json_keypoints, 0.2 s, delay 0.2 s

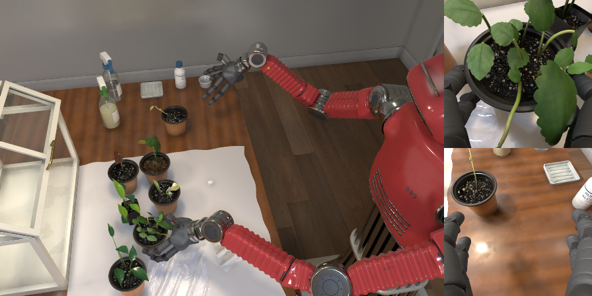R 561 -641 146, 76 -13 -64, -17 -98 0, 126, tips 19 -74 147, 18 74 147, -18 74 147, -18 -74 147. L 809 -56 51, 76 -29 -57, -36 -93 0, 89, tips 18 54 147, 18 -51 147, -18 -51 147, -18 51 147. Camera 719 616 1158, -11 -67 -73, -99 16 0
{"right": {"points": [470.4, -625.1, 223.1, 573.8, -569.4, 146.1, 548.4, -713.2, 146.4], "thumb": [18.5, -73.9, 146.8], "index": [18.4, 74.2, 147.0], "middle": [-18.4, 74.0, 146.7], "ring": [-18.4, -74.3, 146.9]}, "left": {"points": [716.8, -20.4, 119.4, 789.0, -106.5, 50.4, 828.2, -4.9, 50.6], "thumb": [18.4, 54.1, 147.3], "index": [18.4, -50.8, 147.4], "middle": [-18.4, -50.8, 147.4], "ring": [-18.4, 50.8, 147.4]}}

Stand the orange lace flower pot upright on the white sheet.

{"right": {"points": [470.3, -625.2, 222.9, 573.7, -569.4, 145.9, 548.3, -713.3, 146.1], "thumb": [18.5, -73.0, 147.4], "index": [18.4, 74.1, 147.0], "middle": [-18.4, 73.9, 146.8], "ring": [-18.4, -74.2, 146.9]}, "left": {"points": [718.7, -21.5, 117.8, 789.1, -112.0, 48.9, 831.8, -1.4, 49.1], "thumb": [18.4, 55.5, 146.8], "index": [18.4, -57.9, 147.2], "middle": [-18.4, -57.9, 147.2], "ring": [-18.4, 58.0, 147.2]}}
